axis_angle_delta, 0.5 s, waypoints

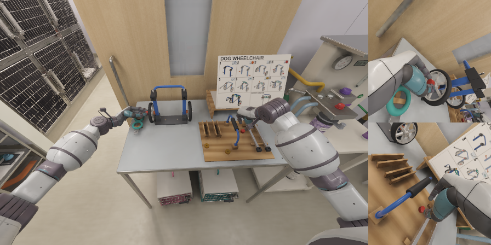R 629 -372 957, 9 -24 -97, 95 31 1, 17, tips 21 32 153, 23 85 155, 9 54 93. L 759 208 958, 1 -100 -8, -97 -3 25, 7, tips 21 -39 153, 24 -77 154, 9 -56 79. Head -3 47. Camera 125 -4 1536, 68 -3 -73, -5 -100 0

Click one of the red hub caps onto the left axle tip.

right position: 0.0 0.1 0.0; gripper: 1.7; thumb: 0.0 0.0 0.0; index: 0.0 0.0 0.0; middle: 0.0 0.0 0.1
left position: 0.0 -1.4 0.0; gripper: 0.0; thumb: 0.3 -2.3 -0.7; index: 0.4 2.2 -0.8; middle: 0.0 0.0 0.0
